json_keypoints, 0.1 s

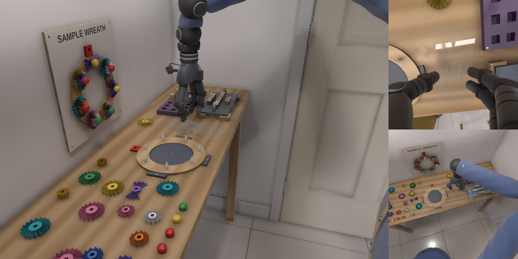R 779 -249 64, 0 0 -100, 9 -100 0, 54, tips 0 -39 177, 15 37 178, -15 37 178. Base. Camera 218 540 478, 51 -74 -45, -83 -56 0
{"arm": {"points": [779.1, -249.4, 184.3, 775.6, -212.4, 64.4, 782.1, -286.0, 64.2], "thumb": [0.0, -39.2, 176.5], "index": [15.2, 37.1, 178.3], "middle": [-15.2, 37.4, 178.4]}, "base": [0.0, 0.0, 0.000]}

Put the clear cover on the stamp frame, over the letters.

{"arm": {"points": [778.4, -249.2, 181.0, 775.2, -211.6, 61.2, 781.6, -285.5, 60.8], "thumb": [0.0, -39.7, 176.4], "index": [15.2, 37.1, 177.8], "middle": [-15.2, 37.3, 178.3]}, "base": [0.0, -0.1, 0.000]}
